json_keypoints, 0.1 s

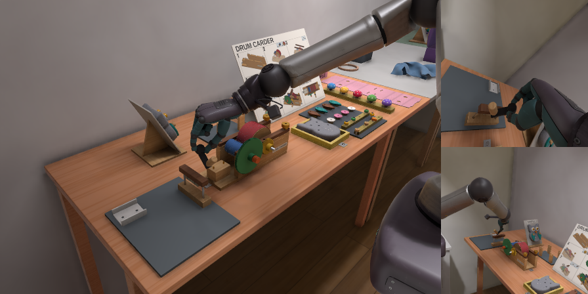R 584 62 138, 27 27 -93, 50 79 37, 8, tips 16 30 124, 16 61 125, 6 44 63, -10 42 56, -22 41 51. Base. Camera 99 561 556, 55 -65 -52, -76 -65 0
{"arm": {"points": [552.1, 29.2, 249.1, 577.3, 50.7, 132.9, 591.1, 72.6, 143.2], "thumb": [15.5, 29.8, 123.6], "index": [15.6, 61.4, 125.2], "middle": [6.5, 44.0, 63.2], "ring": [-10.1, 41.7, 56.1], "little": [-21.7, 41.4, 51.3]}, "base": [0.0, 0.0, 0.000]}

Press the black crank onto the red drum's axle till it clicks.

{"arm": {"points": [480.0, -22.9, 236.8, 530.5, -3.4, 129.2, 538.5, 12.8, 137.8], "thumb": [17.5, 45.6, 118.7], "index": [18.3, 46.6, 119.9], "middle": [6.5, 44.7, 62.7], "ring": [-10.1, 43.2, 55.6], "little": [-21.3, 41.4, 51.1]}, "base": [0.1, 0.0, 0.000]}
